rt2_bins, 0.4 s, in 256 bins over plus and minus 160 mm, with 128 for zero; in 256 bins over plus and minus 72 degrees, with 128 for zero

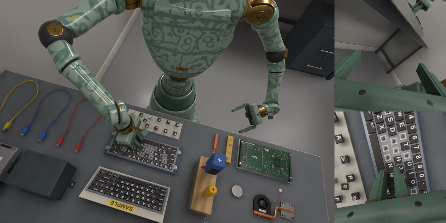R 505 -154 891, 6 30 -95, 98 -19 1, 15. L 281 331 747, 46 -88 -9, -74 -44 51, 110. Base. Camera 786 -64 1658, -49 2 -87, -8 99 7

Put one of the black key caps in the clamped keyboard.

0 128 127 120 127 128 128 185 128 128 128 128 128 128 0 128 128 128
